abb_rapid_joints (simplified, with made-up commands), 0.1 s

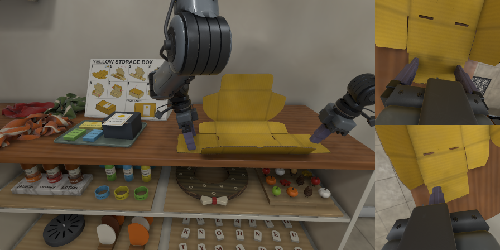R joints 24 56 -113 111 22 -38 -2, 175 -194 49, 32 26 -91, 95 -6 32, 0. L joints -26 -7 22 97 -52 -68 -63, 218 232 17, 0 -25 -97, -100 -1 0, 93. Torso joints 696. Base. Camera -456 219 383, 91 4 -41, 4 -100 -1
T_ROB_R: MoveAbsJ [24.0,56.5,-112.5,111.2,21.7,-38.2,-2.0], v10, fine, tool0;
T_ROB_R: g_MoveTo 0.0;
T_ROB_L: MoveAbsJ [-25.9,-7.1,21.9,97.1,-52.1,-68.3,-63.4], v10, fine, tool0;
T_ROB_L: g_MoveTo 93.3;
Set_torso [696.3];
Set_base [0.0,0.0,0.0];

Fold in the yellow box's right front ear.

T_ROB_R: MoveAbsJ [19.9,55.2,-116.9,111.4,31.8,-39.5,-8.7], v400, fine, tool0;
T_ROB_R: g_MoveTo 0.3;
T_ROB_L: MoveAbsJ [-25.8,-5.6,20.2,94.5,-49.3,-65.9,-64.7], v150, fine, tool0;
T_ROB_L: g_MoveTo 94.0;
Set_torso [695.2];
Set_base [0.1,0.1,0.0];
